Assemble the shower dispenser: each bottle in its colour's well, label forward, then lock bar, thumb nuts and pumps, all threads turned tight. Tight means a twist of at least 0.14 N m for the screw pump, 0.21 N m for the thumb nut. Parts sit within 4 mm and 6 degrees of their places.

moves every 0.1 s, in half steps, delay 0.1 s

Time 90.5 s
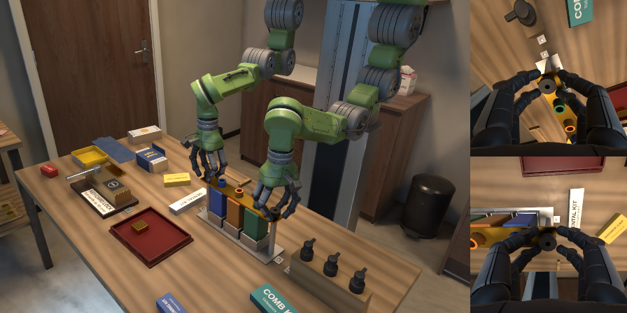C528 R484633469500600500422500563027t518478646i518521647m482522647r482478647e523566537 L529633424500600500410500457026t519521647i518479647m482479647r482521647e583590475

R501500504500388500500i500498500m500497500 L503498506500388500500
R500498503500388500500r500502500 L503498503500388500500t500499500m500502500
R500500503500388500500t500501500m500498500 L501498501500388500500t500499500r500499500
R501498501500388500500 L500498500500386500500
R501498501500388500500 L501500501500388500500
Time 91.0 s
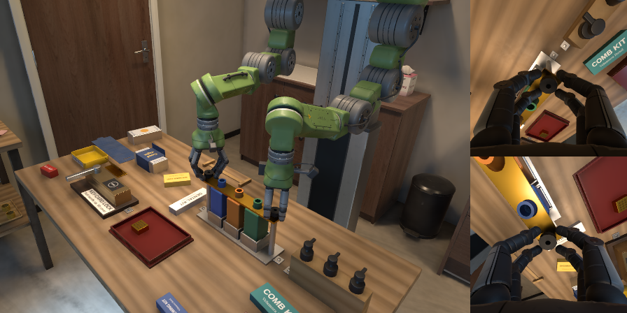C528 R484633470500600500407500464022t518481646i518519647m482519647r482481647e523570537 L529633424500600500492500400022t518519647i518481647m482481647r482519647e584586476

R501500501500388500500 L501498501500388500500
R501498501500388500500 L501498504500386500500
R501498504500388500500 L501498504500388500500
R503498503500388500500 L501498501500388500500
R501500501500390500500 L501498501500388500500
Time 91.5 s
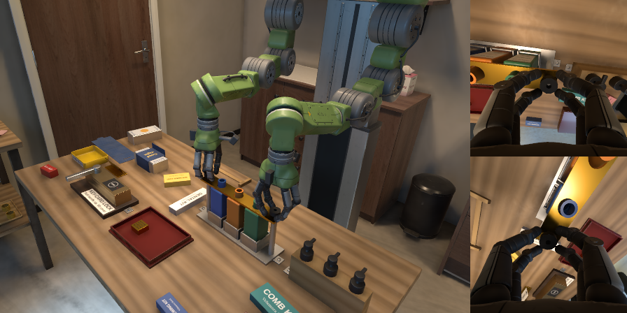C528 R484633469500600500484500401022t518481646i518519647m482518647r482481647e523574536 L529633424500600500583500444022t518519647i518481647m482481647r482519647e585581477

R501500501500390500500 L501498501500388500500
R500498503500388500500 L500498503500388500500
R501498501500388500500 L501498501500388500500
R501498501500388500500 L500498503500388500500
R500498503500388500500 L501500501499388499500
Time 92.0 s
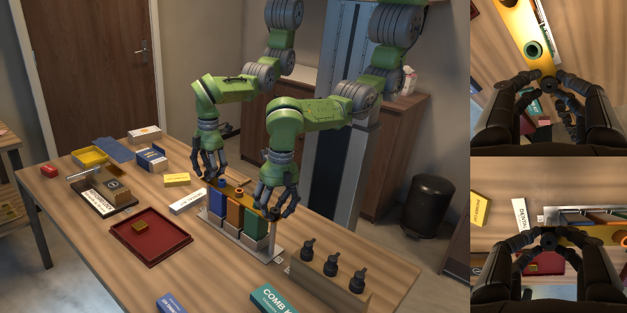C528 R484633469500600500578500437022t518481646i518519647m482518647r482481647e523578536 L529633424500600500589500545022t518519647i518481647m482481647r482519647e585575477

R500498503500388500500 L501500501499388499500
R501500501500388500500 L501498501499386501500
R501500501500390500500 L500496503499386501500
R503498503500388500500 L501498504500388500500
R501498501500388500500 L500498503500388500500
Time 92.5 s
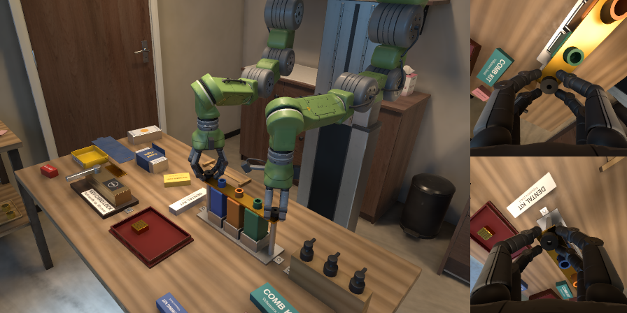C528 R484633469500600500593500536022t518481646i518519647m482518647r482481647e522582536 L529633424500600500504500600022t518519647i518481647m482481647r482519647e585570477

R500498503500388500500 L501498501500388500500
R500498503499388501500 L501498501500388500500
R500498503499392501500 L503498503500390500500
R503498503500408500500 L503498503500406500500
R503498503500428500500 L501498501500428500500
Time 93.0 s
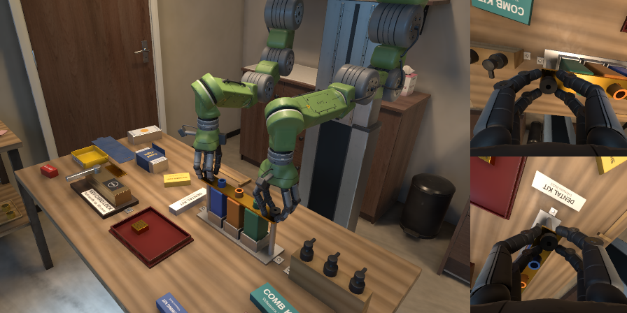C528 R484633469499600500516500599022t518481646i518519647m482518647r482481647e522586535 L529633424500600501416500554022t518519647i518481647m482481647r482519647e585564477

R501500501500460500500 L501498501499460499500
hold
R501498501500498500500
hold
Rt500502501i500496500m500497500r500503500 Lt500497500i500504500m500503500r500497500
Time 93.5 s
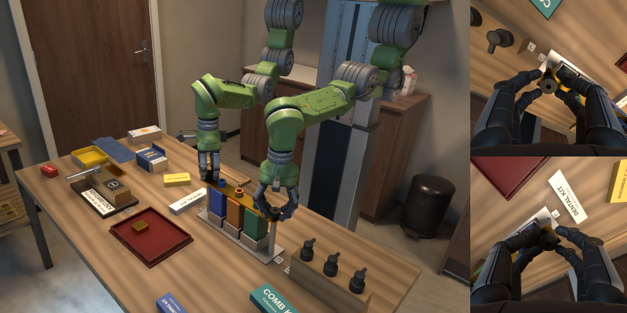C528 R484633469500600500482500598022t518481646i518519647m482518647r482481647e522587535 L529633424501600500403501523022t518519647i518481647m482481647r482519647e585562477

Rt500504501i500494500m500495500r500505500 Lt500495500i500506500m500505500r500495500
R500498503500502500500t500505500i500494500m500495500r500506500 Lt500495500i500506500m500505500r500495500
Rt500506500i500494500m500495500r500506500 Lt500495500i500506500m500505500r500495500
R501498501500502500500t500506500i500494500m500495500r500506500 L500498503500502500500t500495500i500506499m500505500r500495500
Rt500506500i500494500m500495500r500501500 Lt500495500i500506499m500505500r500495500
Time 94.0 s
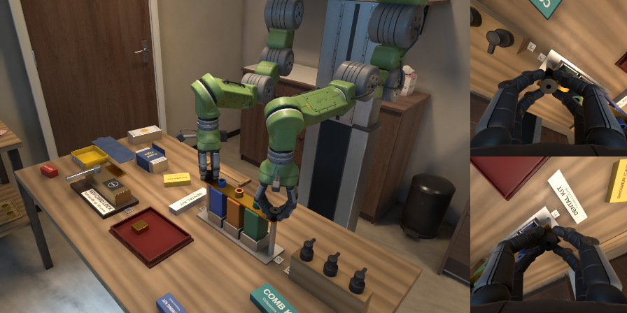C528 R484633470500600500483500598010t518487647i518513647m482513647r482486647e522587535 L529633424501600500403501523010t518513647i518487647m482486647r482514647e585563477

R500498503500504500500t500506499i500493499m500494499r500500499 L500498503499504501500t500495500i500506500m500501500r500494500
R500500503500506500500t500503499i500495498m500496499r500505498 L501500501499506501500t500499499i500502499m500503499r500498499
R501500501500514500500t500506497i500490495m500490495r500514495 L501500501500514500500t500495497i500509496m500511496r500491496
R501498501499540501500t500511494i500486492m500484491r500520491 L501500501500540500500t500490495i500515492m500517492r500485492
R501498501499568501500t500512494i500484492m500481491r500520491 L500498503500568500500t500488494i500518490m500518491r500481490
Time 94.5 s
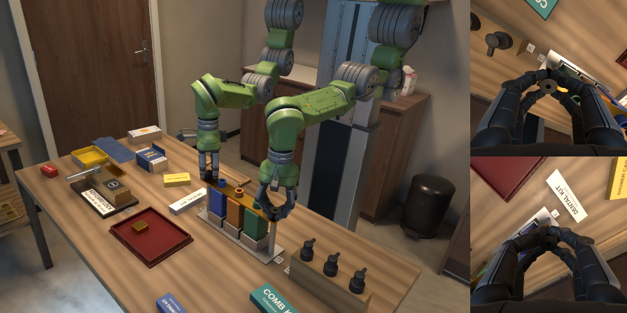C528 R484633469500600500489500599000t518492647i518507647m482510647r482489647e522586535 L529633424500600500404500529003t519509646i518491647m482489647r482510647e585563477

R500498503500590500500t500510495i500488494m500484493r500516493 L500498503500590500500i500517491m500518491r500482491
R500496503499606499500t499510495i500486493m500484493 L500496503500604500500t499494497i500513493m500515493r500485493
R500496503500612500500t499511494i500485492m500484492r500513494 L500496503500608500500t499493497i500515493m500516493r500484493
R500496503500612500500i500485493 L500496503500610500500i500516492m500517492r500483492
R500496503499612501500 L500496503501610501500
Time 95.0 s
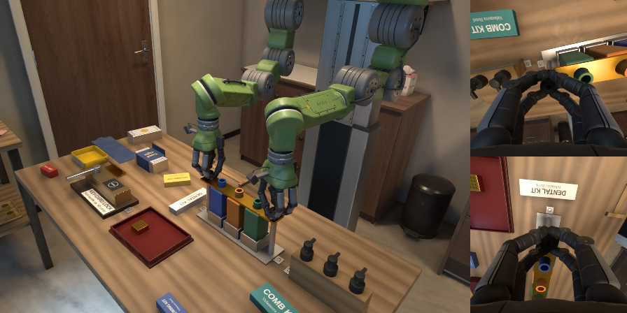C528 R484634469500600501574500567000t519494645i518506645m482507646r482494645e522582536 L529633424501600500466500594000t519505645i518493645m482491646r482509646e585567477

R500496503499614501500 L500496503501612501500
R500496503500614500500 L501496504499612501500t500492496
R499496501500614500500 L501496504499610501500
R500496503500614500500 L500496503500610500500
R500496503500612500500 L501496501500610500500
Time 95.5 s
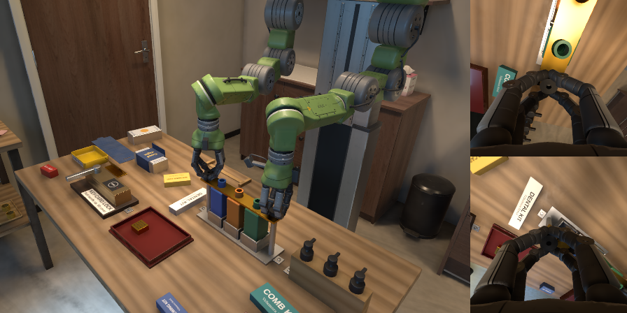C528 R484634469500600501598500478000t519494645i518506646m482507646r482494645e523578536 L529633424500600500556500583000t519505645i518494645m482494645r482508646e586570478

R499496501500612500500 L501496501500610500500t499492496
R500496503499612501500 L501496501500610500500
R500496503499614501500 L501496501500612500500
R499496501500614500500 L501496501500610500500
R499496501500612500500t499511494r500512495 L501496501499610501500
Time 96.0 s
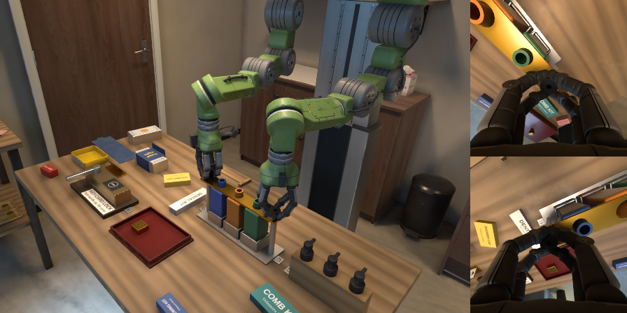C528 R484634469500600500529500404000t519494645i518506646m482507646r482494645e523573537 L529633424500600500600500494000t519505645i518494645m482494645r482508646e585574477

R500496503500612500500 L501496501499612501500
R500496503500614500500 L500496500500610500500
R500496503499614501500 L500496500499610499500
R500496503499612501500 L500496500499610501500
R500496503500612500500 L500496500500612500500
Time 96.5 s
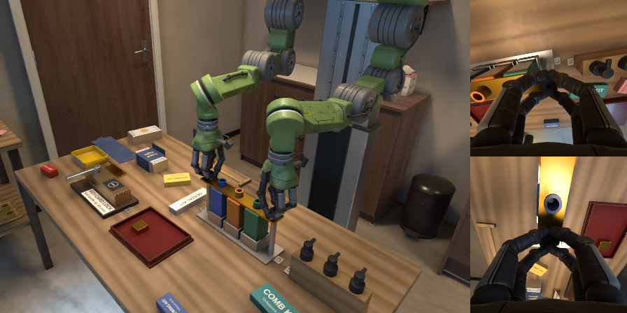C528 R484634469500600500431500428000t519494645i518506646m482507645r482494646e523568536 L529634424500600500546500411000t519505645i518493645m482494645r482507646e585579477

R500496503500614500500 L500496500500612500500
R500496503500614500500 L499496501499610501500
R500496503500612500500 L500496503499610501500
R500496503500612500500 L500496503500610500500
R501496501499614501500 L499496501500610500500
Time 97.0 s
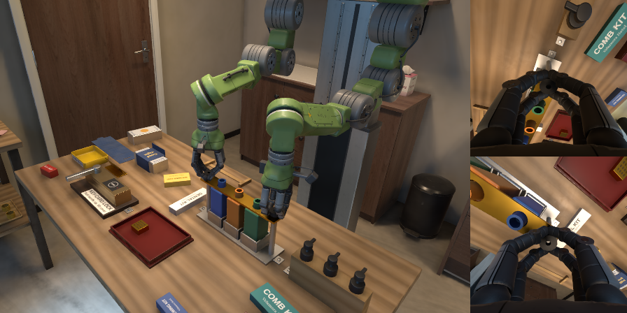C528 R484634469500600500403500525000t519494645i518506646m482507645r482494646e522563536 L529634424500600500447500415000t519505645i518493645m482494645r482507646e585583477

R501496501499610501500 L499496501500608500500
R501496501500594500500t499513493i501486493 L500496503499592501500
R500496503500572500500 L500496503499572501500
R500496503500540500500 L500496500500540500500
R500496503500514500500 L501496501500514500500
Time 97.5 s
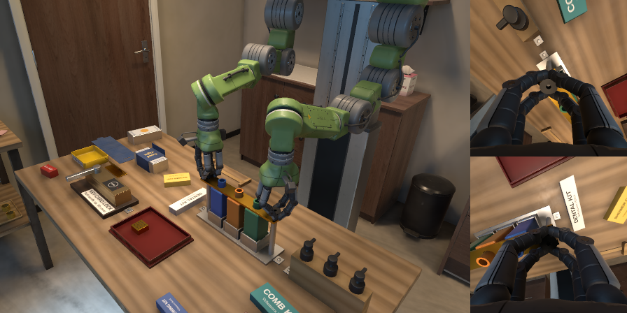C528 R484634470500600500460500592000t519494645i518506646m482507645r482494646e523562537 L529634424500600500401500488000t519505645i518493645m482494645r482507646e584586476

Re499546499 Le490536487
Le490534487
Rt499511495i500484492r500515492 Lt499494497i500514493m500512494r500486493
Lt499492496i500515492m500513493r500485492
Rt499510495 Lt499493496
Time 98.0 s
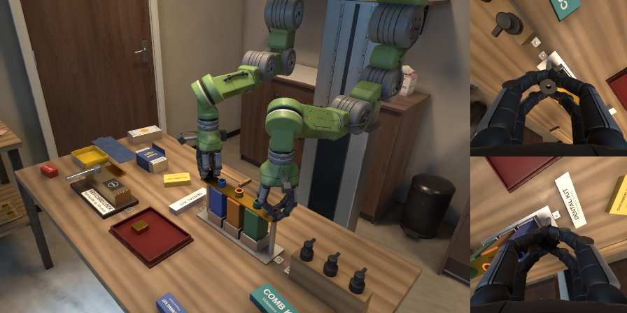C528 R484634470500600500466500594000t519494646i518506646m482507645r482494645e523568537 L529634424500600500400500495000t519505645i518493645m482494645r482507646e584587476

Rt499505497i500491495m500491495r500509495 Lt500497498i500509495m500507496r500491495
R500496503500498500500t499495499i500503499m500503499r500497499 L499496501500498500500t500506501i500497499m500496500r500502499
R499496501500494500500t499489501i500512501m500511501r500489501 L499496501500494500500t500512502i500489501m500489502r500510501
R500496500500488500500t500488501i500513501m500512501r500488501 L501496501500488500500t499513502i500488501m500488502r500511501
R501496501499462501500t500491502i500513502m500511502r500488502 L503498503500462500500t499510502i500489502m500488502r500511502
R501500504500432500500t500497501i500505501m500506501r500492501 L503500503500432500500t500503501i500495501m500491501r500505501
